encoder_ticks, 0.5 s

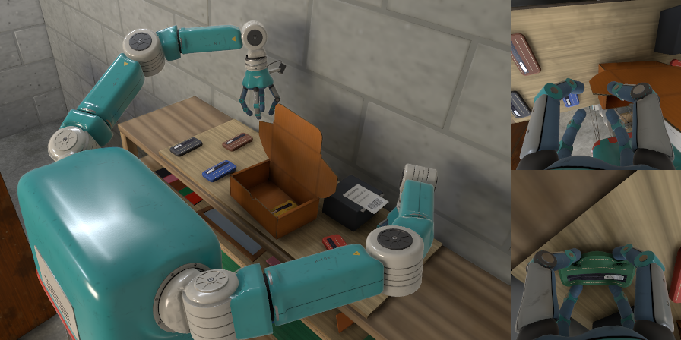R joints 92 50 -85 62 -79 83 107, 606 -293 32, 1 0 -100, -21 98 0, 58, tips 0 -35 123, 38 0 123, 0 36 123, -37 0 123. L joints 117 51 -96 65 -51 89 -13, 558 191 221, -2 -21 -98, 65 -74 14, 45, tips 0 29 123, 29 0 123, 0 -29 123, -29 0 123. Torso joints 329. Base. Camera -191 -643 853, 53 60 -60, 76 -65 3
3091,2615,1079,2751,1151,2988,3269,58,0,-35,123,38,0,123,0,36,123,-37,0,123,3382,2629,959,2787,1469,3058,1895,45,0,29,123,29,0,123,0,-29,123,-29,0,123,329,0,0,2048

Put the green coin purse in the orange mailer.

3169,2691,1079,2913,1186,3030,3344,42,0,-32,122,35,0,123,0,32,122,-33,0,122,3383,2629,959,2787,1469,3059,1896,45,0,29,124,30,0,123,0,-30,123,-30,0,123,328,0,0,2048
